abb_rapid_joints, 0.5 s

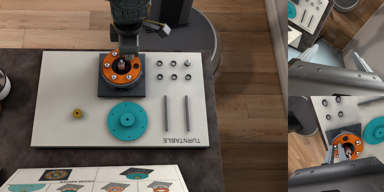R joints 98 44 -118 133 -70 -11 -83, 377 -286 848, 0 0 -100, 98 -19 0, 14. L joints 138 -4 -145 86 -32 52 -167, 567 79 1103, 0 0 -100, -17 98 0, 110. Torso joints 707. Camera 782 -359 1564, -35 11 -93, 22 98 3
T_ROB_R: MoveAbsJ [97.9,43.8,-117.7,133.3,-69.7,-10.7,-82.7], vmax, fine, tool0;
T_ROB_R: g_MoveTo 14.2;
T_ROB_L: MoveAbsJ [138.5,-4.0,-145.4,86.0,-32.3,51.7,-167.0], vmax, fine, tool0;
T_ROB_L: g_MoveTo 110.0;
Set_torso [706.8];

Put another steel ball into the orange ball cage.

T_ROB_R: MoveAbsJ [97.5,43.9,-117.8,133.1,-69.6,-11.2,-83.1], vmax, fine, tool0;
T_ROB_R: g_MoveTo 0.3;
